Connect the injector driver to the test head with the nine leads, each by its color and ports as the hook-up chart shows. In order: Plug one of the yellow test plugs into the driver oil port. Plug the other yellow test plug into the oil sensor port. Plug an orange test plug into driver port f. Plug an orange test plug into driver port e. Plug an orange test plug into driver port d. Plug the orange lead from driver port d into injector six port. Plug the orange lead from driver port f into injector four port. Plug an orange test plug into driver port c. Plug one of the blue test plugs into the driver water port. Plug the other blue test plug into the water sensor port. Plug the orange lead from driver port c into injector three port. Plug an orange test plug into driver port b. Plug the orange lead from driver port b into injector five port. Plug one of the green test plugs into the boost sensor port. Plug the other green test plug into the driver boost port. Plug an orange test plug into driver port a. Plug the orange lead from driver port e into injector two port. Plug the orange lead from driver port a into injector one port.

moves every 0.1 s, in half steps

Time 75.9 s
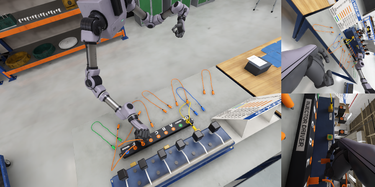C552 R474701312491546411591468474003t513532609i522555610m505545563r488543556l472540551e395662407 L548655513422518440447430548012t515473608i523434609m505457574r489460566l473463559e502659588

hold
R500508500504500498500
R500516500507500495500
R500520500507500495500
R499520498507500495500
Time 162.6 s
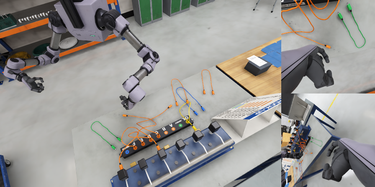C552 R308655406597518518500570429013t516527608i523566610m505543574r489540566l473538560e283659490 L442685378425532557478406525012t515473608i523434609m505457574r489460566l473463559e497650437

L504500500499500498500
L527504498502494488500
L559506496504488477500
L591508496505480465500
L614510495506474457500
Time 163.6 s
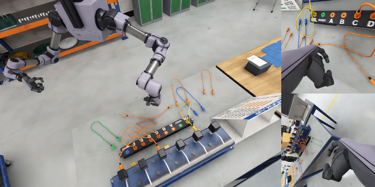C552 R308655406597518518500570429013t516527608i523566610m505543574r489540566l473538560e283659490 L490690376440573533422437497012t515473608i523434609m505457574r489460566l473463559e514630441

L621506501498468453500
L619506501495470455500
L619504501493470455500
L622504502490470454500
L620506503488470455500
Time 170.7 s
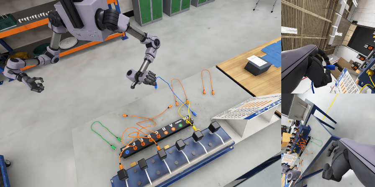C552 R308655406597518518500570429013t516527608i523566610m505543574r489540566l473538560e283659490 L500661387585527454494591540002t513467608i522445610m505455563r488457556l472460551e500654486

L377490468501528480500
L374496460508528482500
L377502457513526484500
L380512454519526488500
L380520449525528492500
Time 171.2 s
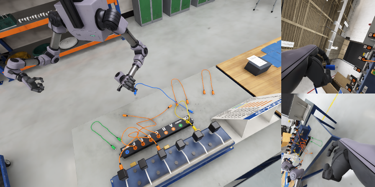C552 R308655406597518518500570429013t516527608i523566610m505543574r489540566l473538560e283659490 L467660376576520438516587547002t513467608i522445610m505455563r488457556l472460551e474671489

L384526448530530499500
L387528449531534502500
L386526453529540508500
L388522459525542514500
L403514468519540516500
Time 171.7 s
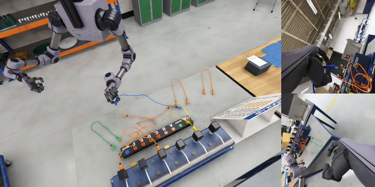C552 R308655406597518518500570429013t516527608i523566610m505543574r489540566l473538560e283659490 L437668363554540426529574561002t513467608i522445610m505455563r488457556l472460551e449677487

L424506477512534514500
L457500489506520509500
hold
L497500499t502491496i499509495
L499500498500502500500t502494498i500506497
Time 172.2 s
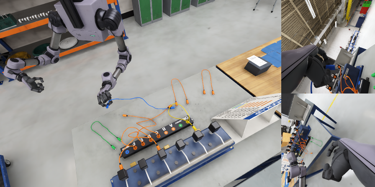C552 R308655406597518518500570429013t516527608i523566610m505543574r489540566l473538560e283659490 L426669360539547421534573560002t513467608i522445610m505455563r488457556l472460551e442678487

Lt502495498i500505498
L500500500
Li500505497 B504501500
B516505500
B532509501
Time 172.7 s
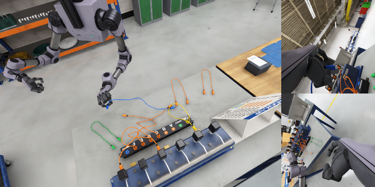C552 R308656405597518518500570429013t516527608i523566610m505543574r489540566l473538560e283659488 L426669358539547421534572560003t513467609i522444610m505455563r488457556l472460551e442678484

B544513501
B548514501
B544513500
Lt501494497 B532509500
B516504500
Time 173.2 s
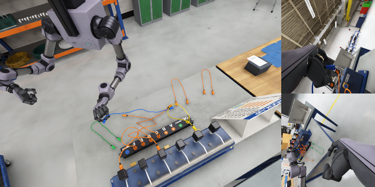C552 R307655380597518518501570428013t516527608i523566610m505543574r489540566l473538560e282659465 L425668333539547421534573560003t513467609i522444610m505455563r488457556l472460551e441678461

hold
Lt502493497i500506496
hold
hold
Li500507496
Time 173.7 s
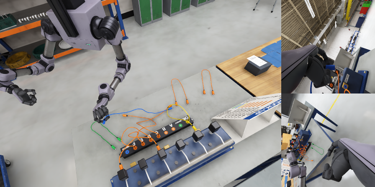C552 R307655380597518518501570429013t516527608i523566610m505543574r489540566l473538560e282659464 L425669333539547421534573560002t513467608i522444609m505455563r488457556l472460551e441678461

Lt502492497
hold
hold
hold
hold
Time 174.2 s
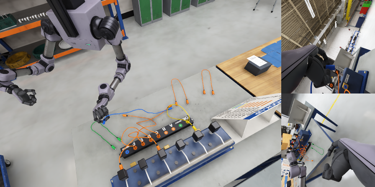C552 R307655380597518518501570429013t516527608i523566610m505543574r489540566l473538560e282659464 L425669333539547421534573560002t513467608i522444609m505455563r488457556l472460551e441678460

hold
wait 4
L496496474499500498500
L491492441498502494500
L488484408497502493500
L490480390498500490500
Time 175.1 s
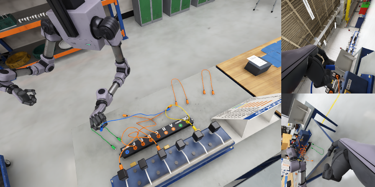C552 R307655380597518518501570429013t516527608i523566610m505543574r489540566l473538560e282659464 L423667319540544420537572558002t513467608i522444609m505455563r488457556l472460551e440679449

L494480379502498488500t502490496i499509495
L504488386506494487500t502488495i499510494
L524512421510488483500t502487494i499512493
L543540463517484478500t503486493i499513492
L558566511524480475500t504485493i499514492
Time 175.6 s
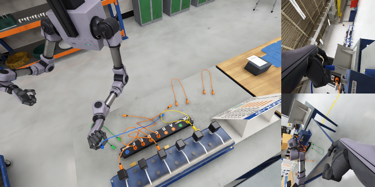C552 R307655380597518518501570428013t516527608i523566610m505543574r489540566l473538560e282659464 L430670299554544428542560568001t511466608i522445609m505455563r488457556l472460551e439677425

L566580536529480475500i499513492
L573588531531482475500t505486493
L575588510530484473500t505487494i499512493
L564586493524488479500i499511493
L547580488514494488500t504488495
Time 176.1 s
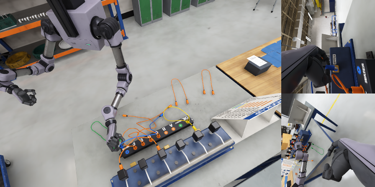C552 R307655380597518518501570428013t516527608i523566610m505543574r489540566l473538560e282659464 L447691304571546447541534585001t511466608i522445609m505455563r488457556l472460551e445677427

L526560489505498496500
L512542493501500502500t505489496i499510495
L504524494t505488495i499511494
L501514497499502503500t505492497i500508496
Lt504494498i500506497
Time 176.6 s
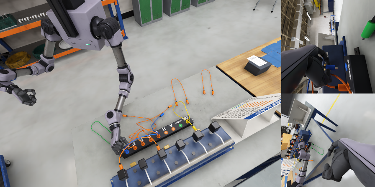C552 R307655380597518518501570429013t516527608i523566610m505543574r489540566l473538560e282659464 L451701302572546448541532585002t513467609i522445610m505455563r488457556l472460551e449677424

L500502500
Lt503494498i500505497m500500501
Lr500500501l500500501
hold
hold
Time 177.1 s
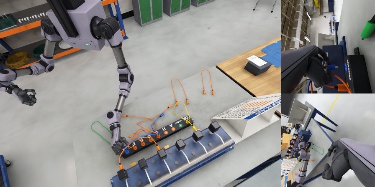C552 R307655380597518518501570429013t516527608i523566610m505543574r489540566l473538560e282659464 L451701302572546448542532585003t514467609i522444610m505455564r488457557l472460552e449677424

Li500506497
L500502500t502493497
L500510500502500504500
L500518500504500505500l500500499
L502520499505500507500
L500520500i500507496m500500499r500500499
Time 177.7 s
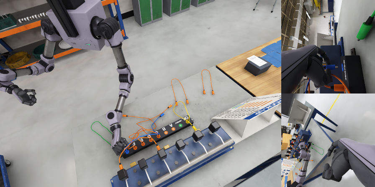C552 R307655380597518518501570429013t516527608i523566610m505543574r489540566l473538560e282659464 L451704302570549449541532586003t514467609i522444610m505455564r488457557l472460551e449676424

L501518502502498504500
L499514503497500503500t502491496i499509495
L497514503491500506500t502488495i499511494
L499516507486500508500
L500518506483500511500
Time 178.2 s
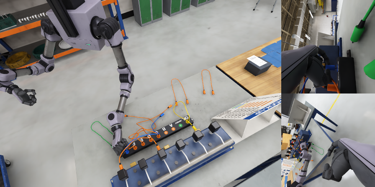C552 R307655380597518518501570429013t516527608i523566610m505543574r489540566l473538560e282659464 L451708302568550446538538584002t512467609i522445610m505455563r488457556l472460551e450676424

L500522506483500511500t505486493i499513492
L503524507483502511500t506484492i499515490
L502526510483502511500t507482491i499517489
L502528510490500508500t508481490i499518487
L501526508t509480490i498520486
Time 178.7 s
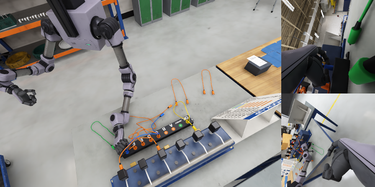C552 R307655379597518518501570428013t516527608i523566610m505543574r489540566l473538560e282659464 L451710302564547439534554577000t509464607i522444610m505455563r488457556l472460551e453676424

L501522508t509480489i498521485
hold
hold
L499506503521500489500
L498494496539500478500t509485492i499518488m500500501r500500501l500500501
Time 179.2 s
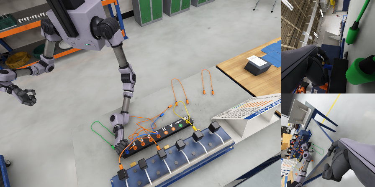C552 R307655379597518518501570428013t516527608i523566610m505543574r489540566l473538560e282659464 L451711302565549441535549580000t508463607i522444610m505455563r488457556l472460551e452676424

L498492496529502482500t506495497i499507494m500501506r500501505l500501504
L499494498t504505501i501495499m500501509r500502508l501502506
Lt504506501i501492499m500499508r500501507l500501505
L500496500t505506501i501492500m500500506r500501505l500501504
Lt505506501r500501503l500501503
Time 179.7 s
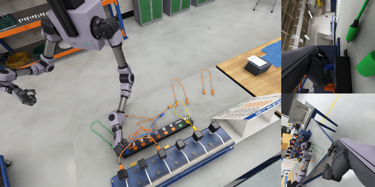C552 R307655380597518518501570429013t516527608i523566610m505543574r489540566l473538560e282659464 L451710302568550447539535585008t513469608i522437609m505456572r489459564l473461557e450676424

Lt503502500i500499501
Lt501500500
Lt500500499i500500501
R497514503500500504500 L490484506t499502500i500499500
R495534509498502512500 L478460515502498499500
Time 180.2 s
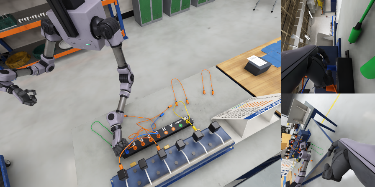C552 R306657380596520518499570428013t516527608i523566610m505543574r489540566l473538560e282660464 L449707303568550447539535585011t516472608i522435610m505456574r489460566l473462559e449677424

R489556515499502520500 L474426517502498504500
R487572520501502523500 L479398513500496511500
R487580522502504525500 L481406508498490533500t500499500
R486582523500504528500 L481436506500484558500
R486572523501504523500 L477460507502482575500
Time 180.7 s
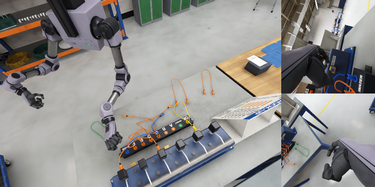C552 R302678386590541515481568429013t516527608i523566610m505543574r489540566l473538560e287665471 L443688306553570453519544587012t515473609i523435610m505456574r489460566l473462559e442678427

R490558519501502519500 L475468508505484582500
R496536510501502513500 L473472509511488582500
L468474511519492579500
L462476513529498577500
L456476518537506576500
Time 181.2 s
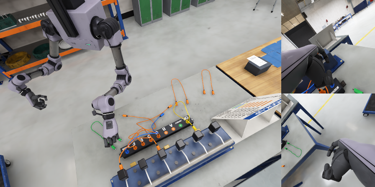C552 R301684388587547514476567429013t516527608i523566610m505543574r489540566l473538560e291667474 L433683309499594467484533593012t515472609i523435610m505456574r489460566l473462559e445676422

L454474525545514568500
L450472531553518561500
L447466541559524554500
L447460550562528552500
L448454562563528550500
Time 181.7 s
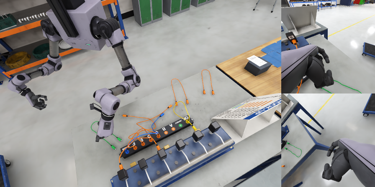C552 R301684387587547514476567429013t516527608i523566610m505543574r489540566l473538560e291667474 L416673323443579522501473596011t515472609i523435610m505456574r489460566l473462559e462668407

L449448572566528547500
L450446579567528544500
L452448580567528544500
L461454570561524538500
L472464554551518529500
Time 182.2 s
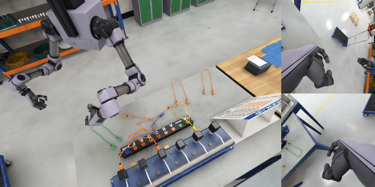C552 R301684387587547514476567429013t516527608i523566610m505543574r489540566l473538560e291667474 L403657345434528569539433564011t515472609i523435610m505456574r489460566l473462559e472660400

L485478532531510518500
L496492510514504507500
L500500500
hold
hold
hold
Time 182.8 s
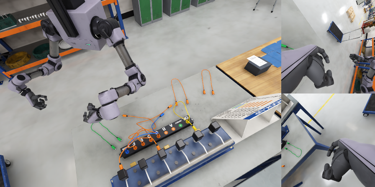C552 R301684387587547514476567429013t516527608i523566610m505543574r489540566l473538560e291667474 L402655348435518574544430556011t515472609i523435610m505456574r489460566l473462559e472659399

hold
hold
L500502500
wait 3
B499501504
B498503514
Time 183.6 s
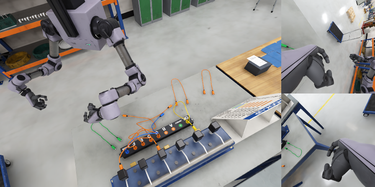C552 R302684387587547515476567429013t516527608i523566610m505543574r489540566l473538560e291667474 L403655348434518573544430556011t515472609i523435610m505456574r489460566l473462559e473659399

R503500501 L502500499 B497506527
B496509540
B494512552
B493514561
B492515567
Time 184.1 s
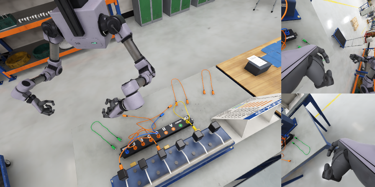C552 R325684374583547530489567426013t516527608i523566610m505543574r489540566l473538560e297667460 L431655353422518560533430563011t515472609i523435610m505456574r489460566l473462559e488659414

B491516574
B491517576
B491517578
R500500500500500500500 B491517577
B491516572
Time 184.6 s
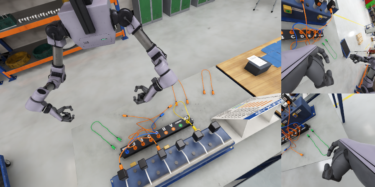C552 R365684362571547553511567426013t516527608i523566610m505543574r489540566l473538560e314667436 L472655371408518536514430570011t515472609i523435610m505456574r489460566l473462559e510659446

B492515566
B493513558
B495510547
B496508538
B497505524
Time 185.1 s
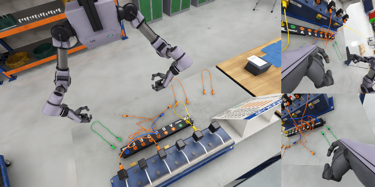C552 R392684360560547565524567429013t516527608i523566610m505543574r489540566l473538560e330667423 L496655389403518519501430571011t515472609i523435610m505456574r489460566l473462559e520659472

B499503511
B500502507
B501503514
B502507528
B502510541
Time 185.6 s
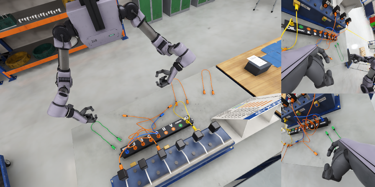C552 R402684359556547568528567431013t516527608i523566610m505543574r489540566l473538560e335667419 L503656395402518512496430571011t515472609i523435610m505456574r489460566l473462559e522659479

B503513552
B503515561
B503516569
B503517574
B504519577
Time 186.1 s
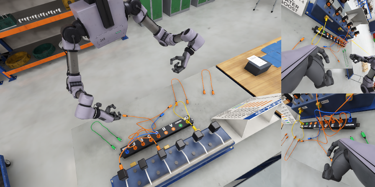C552 R440684362537547580544567440013t516527608i523566610m505543574r489540566l473538560e360667404 L530655422402518488479430568011t515472609i523435610m505456574r489460566l473462559e528659506

B504519577
B503518577
B503517574
B503516566
B503515560
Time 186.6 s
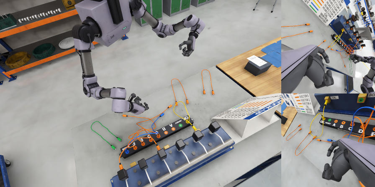C552 R480684376515547587559567454013t516527608i523566610m505543574r489540566l473538560e392667395 L551655458409518462461430560011t515472609i523435610m505456574r489460566l473462559e526659539

B502512549
B502509538
B502506527
B501503514
hold
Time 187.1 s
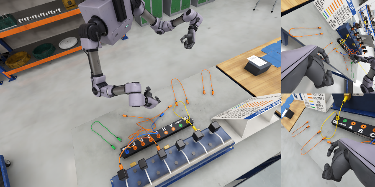C552 R495684385505547588563567461013t516527608i523566610m505543574r489540566l473538560e408667394 L557655473414518453455430555011t515472609i523435610m505456574r489460566l473462559e522659554

hold
hold
hold
hold
hold
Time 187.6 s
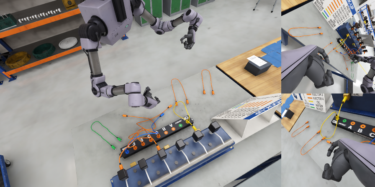C552 R494684384506547588563567461013t516527608i523566610m505543574r489540566l473538560e408667394 L556655473413518453456430556011t515472609i523435610m505456574r489460566l473462559e522659553

R501502497497502499500
R506516489488508496500
R513532478477516492500
R517548467464526486500
R518560458455532484500
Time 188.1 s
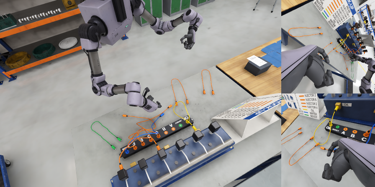C552 R498693378521562575561552440013t516527608i523566610m505543574r489540566l473538560e406670400 L556655473413518453456430556011t515472609i523435610m505456574r489460566l473462559e522659553

R517566456448534482500
R515566457444534484500
R510566466451530490500
R507564474461524494500
R504552483471518497500
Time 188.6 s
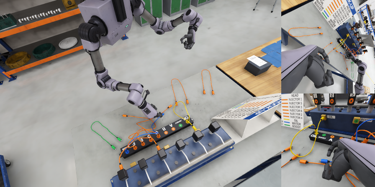C552 R502710367543582537545515412013t516527608i523566610m505543574r489540566l473538560e406677421 L556655473413518453456430556011t515472609i523435610m505456574r489460566l473462559e522659553

R503536490478512500500
R500522496487506501500
R501514497494504500500
hold
hold
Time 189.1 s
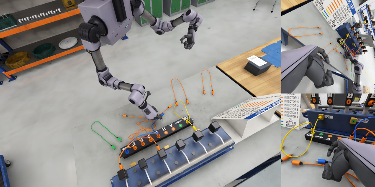C552 R502715366544585528541508409013t516527608i523566610m505543574r489540566l473538560e408679428 L556655473413518453456430556011t515472609i523435610m505456574r489460566l473462559e522659553

hold
R515506494500502500500
R526512485500504500500
R536514481499506498500
R532514483497506499500
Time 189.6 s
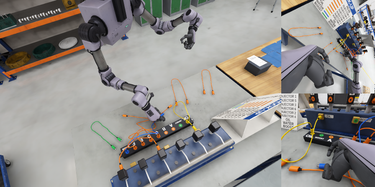C552 R508717363546585526538508408013t516527608i523566610m505543574r489540566l473538560e414679427 L556655473413518453456430556011t515472609i523435610m505456574r489460566l473462559e522659554

R517518493500504500500
R503520501
R497516508
R494512513
R493512516t499500500
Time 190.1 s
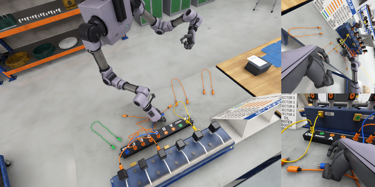C552 R509720364546585526537508408011t517529607i523566610m505543574r489540566l473538560e416679428 L556655473413518453456430556011t515472609i523435610m505456574r489460566l473462559e522659553

R493514516t499499501
R496518510
R499522507t498497503
R500522504
Ri500498500
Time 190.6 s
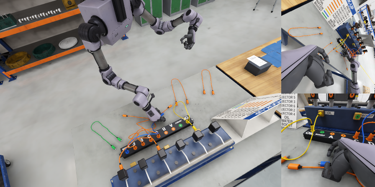C552 R508722364547585526537507408011t518529604i523566609m505543574r489540566l473538560e415679430 L556655473413518453456430556011t515472609i523435610m505456574r489460566l473462559e522659553

Rt497501504i500495500
R499520507
Ri500495500
Rt497499504i500495500
Rt496498505i499495500
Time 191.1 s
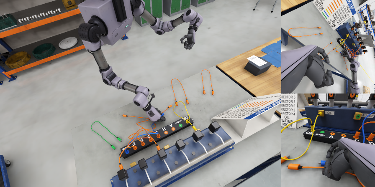C552 R508722364547585526537507408003t519534603i522559610m505543574r489540566l473538560e415679430 L556655473413518453456430556011t515472609i523435610m505456574r489460566l473462559e522659553

Rt496498505
Rt496498505i500498500
R496518506501500502500t496499505i500499500
Rt496499505
Rt496499505
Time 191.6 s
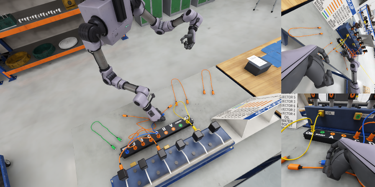C552 R508722364547585525537507407000t520538603i522556610m505543574r489540566l473538560e415679430 L556655473413518453456430556011t515472609i523435610m505456574r489460566l473462559e522659553

Rt496499505
hold
Rt495498505
Rt496495505i500498499
Rt496500503i499493496m500500498r500500498l500500498
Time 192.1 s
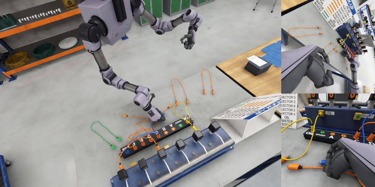C552 R509722365547585525537507407000t520540603i522555609m505543574r489540566l473538560e415679430 L557655473413518453456430556011t515472609i523435610m505456574r489460566l473462559e522659553

Rt497506500i499488493m500500497r500500497
Rt497508499i499488492m500500497l500500497
R494520507t497507499m500500497r500500497
Rt497506500i499489493m500500497r500500497l500500498
Rt497502502i499492496m500500497l500500498
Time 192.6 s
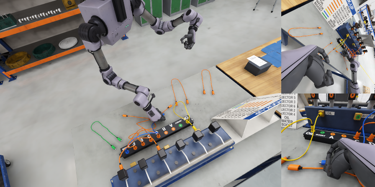C552 R509722364547585525537507407000t520541603i521552608m505544570r489540562l473538556e416679430 L557655473413518453456430556011t515472609i523435610m505456574r489460566l473462559e522659553

Rt497499503i500495498m500500497r500500497l500500498
Rt496497504i500498499m500500497r500501498l500501498
Rr500501499
Rt496495504i500502500m500500501r500500501l500500501
Rt496490505i501508501m500500505r500499505l500499504
